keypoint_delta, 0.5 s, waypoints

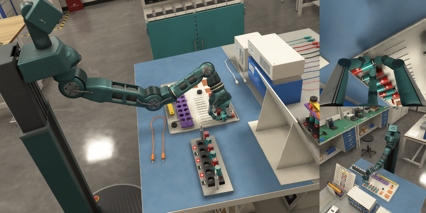R 132 860 1084, 0 100 9, -58 -8 81, 18, tips 0 -18 151, 13 7 151, -17 10 152. Base. Camera 880, -10 57 82, 98 18 0

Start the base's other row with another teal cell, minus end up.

R496463466506497531527497509t500506497i496497497m507494496 B500500500
